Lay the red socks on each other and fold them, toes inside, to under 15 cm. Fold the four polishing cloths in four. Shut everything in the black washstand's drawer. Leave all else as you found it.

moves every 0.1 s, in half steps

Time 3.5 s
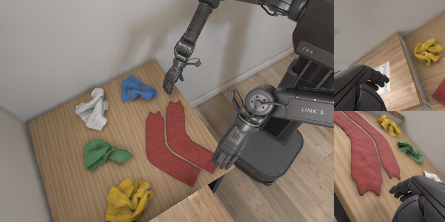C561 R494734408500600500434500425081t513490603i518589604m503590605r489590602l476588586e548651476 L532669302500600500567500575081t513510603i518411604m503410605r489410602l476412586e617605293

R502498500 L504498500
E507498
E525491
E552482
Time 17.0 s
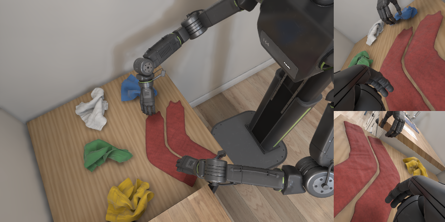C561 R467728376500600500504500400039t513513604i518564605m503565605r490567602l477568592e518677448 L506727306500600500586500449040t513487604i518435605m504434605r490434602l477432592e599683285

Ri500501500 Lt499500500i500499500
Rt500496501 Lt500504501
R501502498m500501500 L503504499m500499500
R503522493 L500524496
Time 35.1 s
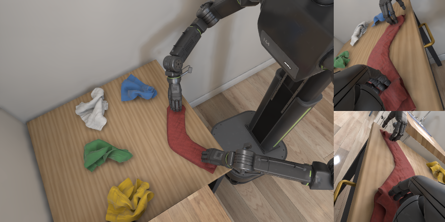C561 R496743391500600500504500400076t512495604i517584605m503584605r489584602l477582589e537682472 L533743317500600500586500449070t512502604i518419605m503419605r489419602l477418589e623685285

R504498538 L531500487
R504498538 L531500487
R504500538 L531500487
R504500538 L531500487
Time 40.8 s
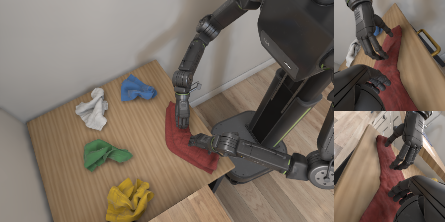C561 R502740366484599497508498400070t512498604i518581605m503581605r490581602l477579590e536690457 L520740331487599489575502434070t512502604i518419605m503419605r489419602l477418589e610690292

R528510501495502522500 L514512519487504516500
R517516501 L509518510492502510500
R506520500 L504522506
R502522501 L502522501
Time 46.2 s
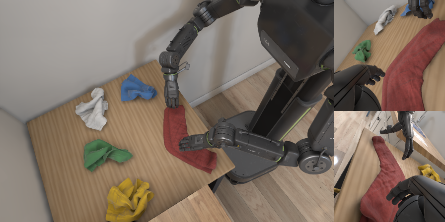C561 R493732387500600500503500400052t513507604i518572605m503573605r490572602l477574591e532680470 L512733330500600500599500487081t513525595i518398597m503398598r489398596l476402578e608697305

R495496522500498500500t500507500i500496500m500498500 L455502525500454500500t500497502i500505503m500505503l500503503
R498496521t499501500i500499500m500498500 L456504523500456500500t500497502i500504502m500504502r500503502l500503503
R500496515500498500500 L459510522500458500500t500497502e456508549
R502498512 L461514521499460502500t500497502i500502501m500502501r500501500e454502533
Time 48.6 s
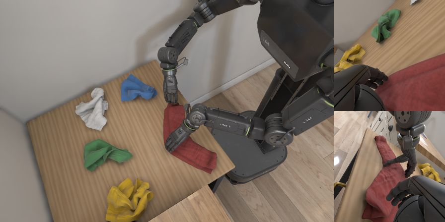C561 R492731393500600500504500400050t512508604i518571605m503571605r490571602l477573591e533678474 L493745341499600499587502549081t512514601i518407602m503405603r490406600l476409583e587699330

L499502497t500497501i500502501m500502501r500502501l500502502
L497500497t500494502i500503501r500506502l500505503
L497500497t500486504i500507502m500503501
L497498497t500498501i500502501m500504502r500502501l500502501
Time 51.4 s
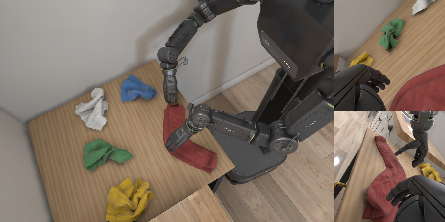C561 R492731393500600500504500400050t512508604i518571605m503571605r490571602l477573591e533678474 L495731334500600499592501538077t513506604i518416605m503416605r490416602l476416588e589698322

L546416447500532500500e524478395
L549422444501530498500t500505499i500495499m500494500r500495500l500496498
L556434439501528498500
L561444432501524498500r500495500
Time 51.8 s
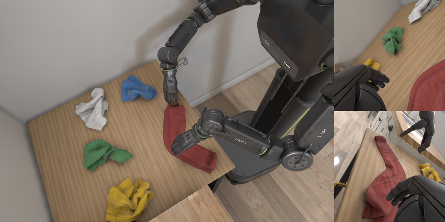C561 R492731393500600500504500400050t512508604i518571605m503571605r490571602l477573591e533678474 L503719325500600500597500523081t513510603i518411604m503411606r490411602l476413586e594695307

L565450427500522500500t500507497i500494497m500493497r500493497l501497498e554466406
L565452425500520500500t500504498i500496498m500496498r500496498l500497498e556446391
L565454425500518500500t500509495i500492495m500492495r500492495l501495496e557426378
L565454425501518498500t500504498i500496498m500497498r500496498l500497498e559410377
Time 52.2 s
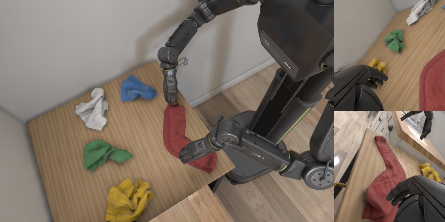C561 R492731393500600500504500400050t512508604i518571605m503571605r490571602l477573591e533678474 L513711314499600499599501512081t513517600i518405601m503405602r490404599l477411585e603689291

L565456425501518498500t500507496i500492495m500492495r500492495l500493494e564400386
L565454425501518498500t500502499i500498499m500498499r500498499l499495496e568402403
L565454425501518498500t499507495i500493495m500493495r500493495l499492493
L556462439503516499500t500511491i500490492m500490492r500492494l498490491
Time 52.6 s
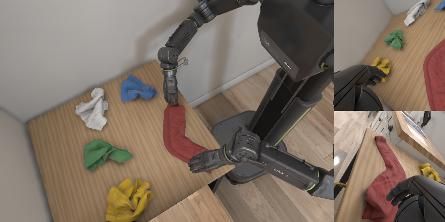C561 R492731392500600500504500400050t512508604i518571605m503571605r490571602l477573591e533678474 L521705303500600499600500503081t513521598i518401598m503400599r490400596l477407582e613674275

L536474461t500510492i500489491m500490492r500492494l497488488
Li500493494m500493494r500493494l497491490
L507494494500502500500t500502497
hold
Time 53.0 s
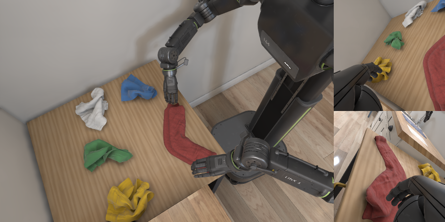C561 R492731392500600500504500400050t512508604i518571605m503571605r490571602l477573591e533678474 L526702298500600500600500498081t513531590i518390590m503390591r489390588l474396571e619668271

hold
hold
R501504492500498500500t500501500i500499500m500499500r500499500l500499500 L513496475500508500500
R501510481500494500500t500502500i500497500m500497500r500497500l500497500 L522494453500518500500
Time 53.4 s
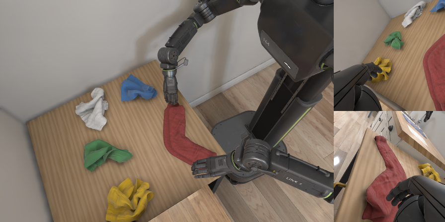C561 R492732392500600500504500400049t512508604i518570605m503570605r490571602l477572591e533678474 L527702297500600500600500496081t513531589i518390590m503390591r490389588l474396571e619667270

R503516473500492500500t500506500m500499500 L530490432500526500500
R504518469499492502500t500502500m500498500l500497500 L533490425500530500500
R504520469499492502500t500504500i500498500r500498500 L535488421500532500500
R501522470499492502500t501510499i500494499m500496499 L531486426499530502500
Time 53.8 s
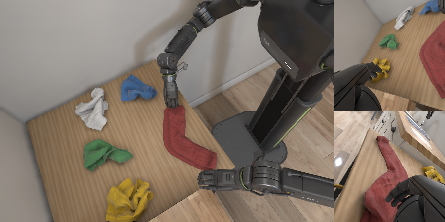C561 R492734388500600500508500400043t513512604i517568605m503568605r490568602l477569591e532680469 L531701286500600500598500482081t513531589i518390590m503390591r490389588l474396571e626657266

R501536470500492500500t500502500i500499500m500499500 L522488446499522502500
R503548471500492500500t500498500m500499500
R503546477
R501536487
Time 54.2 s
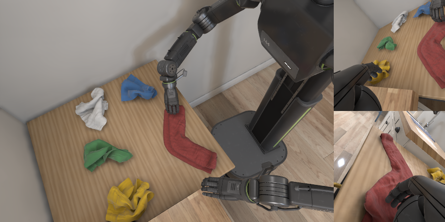C561 R492741383500600500513500401041t513513604i518566605m503567605r490567602l477569591e531683463 L533700280499600500596500473081t513531589i518390590m503390591r490389588l474396571e629652264

R502526496
R502520501t500502500i500498500m500498500r500498500l500498500
Rt500505500m500499500r500494500l500494500
R503506499t501513498i500494499m500497499
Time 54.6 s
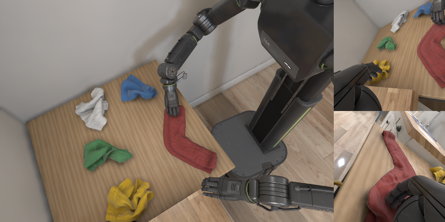C561 R492744382500600500513500401039t513514604i517565605m503566605r490565602l477567591e532685461 L533700279500600500596500473081t513531589i518390590m503390591r490389588l474396571e629651264

Rt501520496i500490499m500495499r500495500
R503502499t501519495i500489498m500494499r500497500l500497500
Rt501514496i500490498m500494499r500496500l500496500
R500500500t501508498i500492499m500494500r500495500l500495500
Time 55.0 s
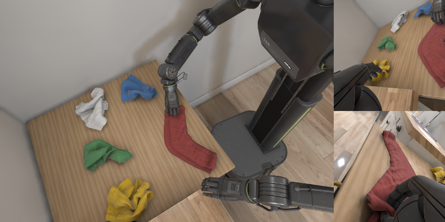C561 R492745382500600500513500401008t514535599i517554603m503559603r490559602l477560591e532685461 L533700279500600500596500473081t513531589i518390590m503390591r490389588l474396571e629652264

R501500498t500505499i500494499m500495500r500495500l500495500
Rt500504499i500495499m500496500r500496500l500496500
R501500498t500505499i500494499m500495500r500495500l500495500
R501500498
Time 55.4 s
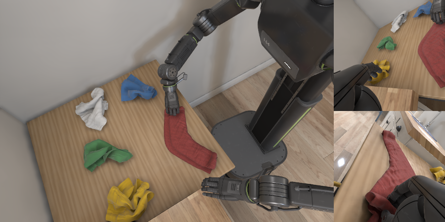C561 R492745381500600500513500401002t514537600i518551604m503554604r490553602l477555591e532685461 L533700279500600500596500473081t513531589i518390590m503390591r490389588l474396571e629652264

Rt500506499m500496500r500497500l500497500
R503500499t500507497i499493498m500496499r500497500l500497500
R503500499t500508497m500496499r500497500
Ri499492498m500496499l500497500
R502500496r500498500
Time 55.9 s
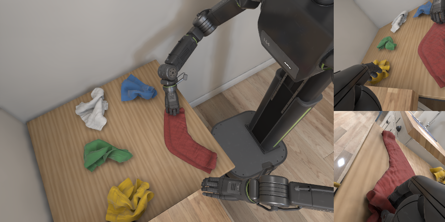C561 R493744381500600500513500401001t514537601i517551604m503551604r490549602l476551591e532685460 L533700280500600500596500473081t513531589i518390590m503390591r490389588l474396571e629652264

Rt501509496i500491497
R502502496m500496499r500498500
Rl501499500
Ri500491497
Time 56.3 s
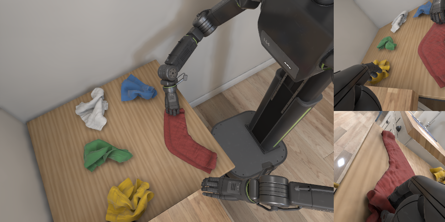C561 R493744380500600500513500401001t514537601i517551604m503550604r490547602l477549591e531685460 L533700280500600500596500473081t513531589i518390590m503390591r490389588l474396571e629652264

hold
Rt500510496l500499500
hold
Ri500490497
Rr500499500
hold
Rt500511496m501496499
hold
Rl500499500
Rt500512495i499489496m500495498r500499500
hold
L502500501
R502502501
L501500503
L501500503
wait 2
R503492499
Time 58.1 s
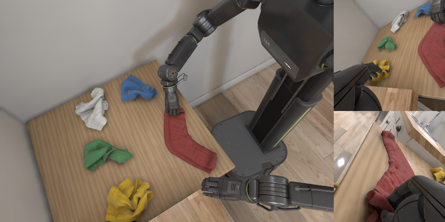C561 R493744380500600500513500401001t514537602i517551605m503550605r490546603l477547591e531685460 L533700280500600500596500473081t513531589i518390590m503390591r490389588l474396571e629652264

R504484495500498500500
R505474493
R506470492500496500500r500499499
R506470490502496501500
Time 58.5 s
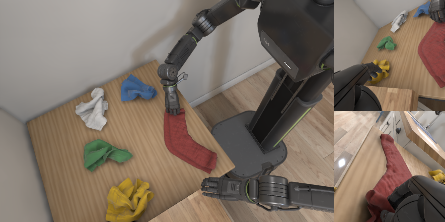C561 R493741378500600500514500401000t514537602i517551605m503550605r490546602l477547591e531685460 L533700280500600500596500473081t513531589i518390590m503390591r490389588l474396571e629652264

R506470490502494501500
R506472490504492502500
R506472490504492500500
R507474488504492500500
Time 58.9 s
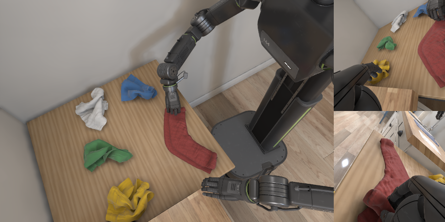C561 R494737377500600502518502402000t514537602i517551605m503550605r490545602l477547591e529684459 L533700280500600500596500473081t513531589i518390590m503390591r490389588l474396571e629652264

R507474488504492500500
R506480492
hold
hold
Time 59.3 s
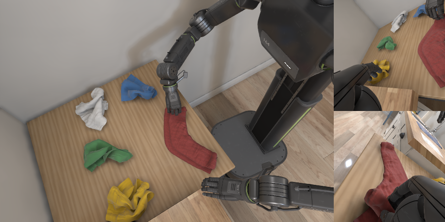C561 R495734375499600504521504402000t514537602i517551605m503550605r490545602l477547591e527683458 L533700279500600500596500473081t513531589i518390590m503390591r490389588l474396571e629652264

hold
hold
R494496500500496500500
R486494497500494500500
R479494493500490500500
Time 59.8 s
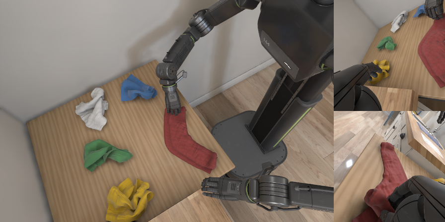C561 R494733375499600504522504403000t514537602i517551605m503550605r490545602l477547591e527683457 L533700280500600500596500473081t513531589i518390590m503390591r490389588l474396571e629652264

R477494493500490500500
R475494492499490502500
R477494493499490502500
R476494490499488502500
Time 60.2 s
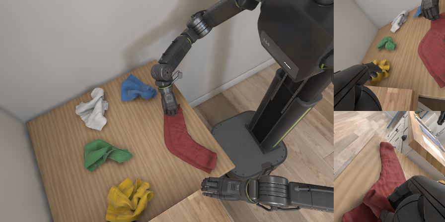C561 R490733373499600503528504404000t514537602i517551605m503550605r490545602l477547591e524682453 L533700280500600500596500473081t513531589i518390590m503390591r490389588l474396571e629652264

R475496487500488500500
R476498486500488500500
R476496484500488500500
R476496486500488500500e478484465
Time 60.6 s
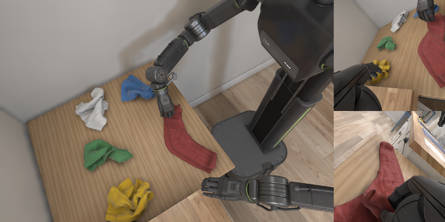C561 R486732371499600503534504406000t515537602i517551605m503550605r490545602l477547591e521680448 L533700279500600500596500473081t513531589i518390590m503390591r490389588l474396571e629652264

R477496486500488500500e475482466
R482496491e479484476
hold
R496498498499498502500
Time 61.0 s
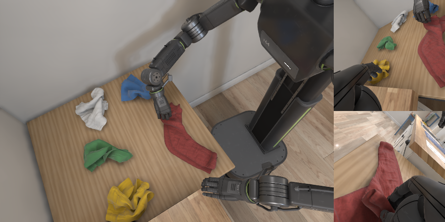C561 R482732369499600504539504408000t515537602i517551605m503549605r490545602l477547591e518678444 L533700279500600500596500473081t513531589i518390590m503390591r490389588l474396571e629652264

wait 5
R501498503
hold
hold
R494498500496498498500
R485498494494496498500
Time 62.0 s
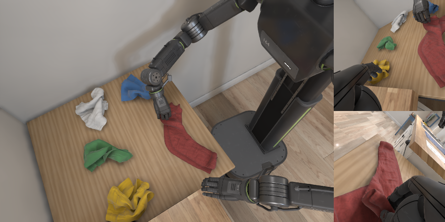C561 R482732369498600503539503408000t515537602i517551605m503549605r490545602l477547591e518678444 L533700280500600500596500473081t513531589i518390590m503390591r490389588l474396571e629652264

R479496489493496497500
R475496487493496497500e483484467
R476496486493494497500e481480466
R474496485493494497500e480478464
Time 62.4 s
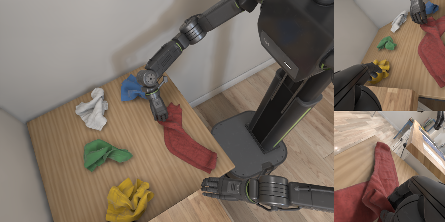C561 R478731366500600499542499409000t515537602i517551605m503549605r490545602l477547591e516676440 L533700279500600500596500473081t513531589i518390590m503390591r490389588l474396571e629651264

R473498487491494496500
R473496487491496496500
R473496487491496496500
R477496486493496497500
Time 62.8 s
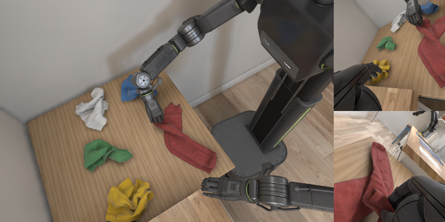C561 R474731364503600494544494411000t515537602i517551605m503549605r490545602l477547591e514674434 L533700279500600500596500473081t513531589i518390590m503390591r490389588l474396571e629651264

R484496491
hold
hold
hold
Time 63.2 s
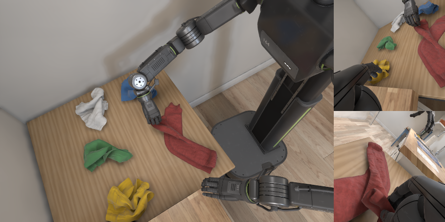C561 R472731362504600493545492411000t515537602i517551605m503549605r490545602l477547591e513672430 L533700279500600500596500473081t513531589i518390590m503390591r490389588l474396571e629651264

hold
hold
R516494504502502501500
R532490507506504502500
R544486509507506503500
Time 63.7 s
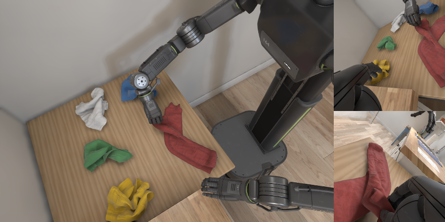C561 R474730363503600494544494411000t515537602i517551605m503549605r490545602l477547591e513673432 L533700279500600500596500473081t513531589i518390590m503390591r490389588l474396571e629651264

R549484512509508504500
R551482512509508504500
R552482511507508503500
R553480502507504503500
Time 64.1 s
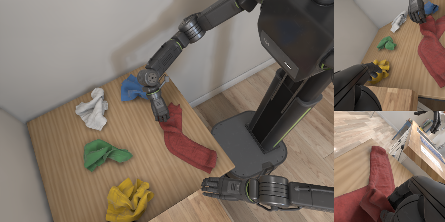C561 R481728364501600499541499409000t515537602i517551605m503549605r490545602l477547591e515675441 L533700280500600500596500473081t513531589i518390590m503390591r490389588l474396571e629651264

R551478493507500503500
R551476486507496503500
R551474482507494503500l500499500e495492502
R550472479507494503500e487484499
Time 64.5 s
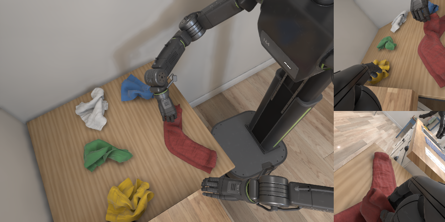C561 R488724362498600503541503409000t515537602i517551605m503549605r490545602l477547591e516675444 L533700280500600500596500473081t513531589i518390590m503390591r490389588l474396571e629651264

R550472479507494503500e482478497
R545478475507492503500e481478488
R540482471507490503500e481478477
R537486468507488503500e480476470
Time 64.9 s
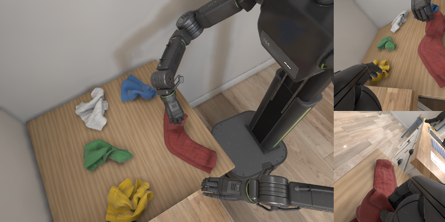C561 R496721358496600508546509411000t515537602i517551605m503549604r490545602l477546591e513672443 L533700280500600500596500473081t513531589i518390590m503390591r490389588l474396571e629651264

R536488465507488505500e482480465
R534488464507490505500e486484462
R534488464508490506500e486482460
R533488466509490504500e483476456
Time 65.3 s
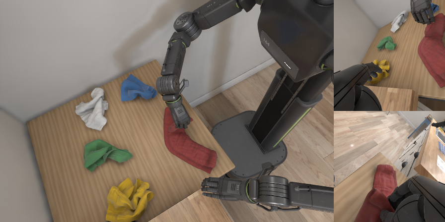C561 R501719352493599512551514415000t515537602i517551605m503549604r490545602l477546591e511669437 L533700279500600500596500473081t513531589i518390590m503390591r490389588l474396571e629651264

R534490464507488503500e486478455
R532496465507488505500
R530504463507486505500i500488496e495486450
R530510463507486505500e494482448
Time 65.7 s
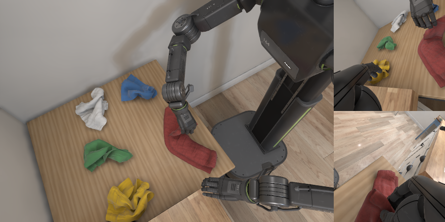C561 R506719346489598516556519419000t515537602i517551605m503549604r490545602l477546591e509666430 L533700279500600500596500473081t513531589i518390590m503390591r490389588l474396571e629651264

R529512462507486505500e496484446
R528514464505486504500
R527514461505486504500
R529514462505486504500
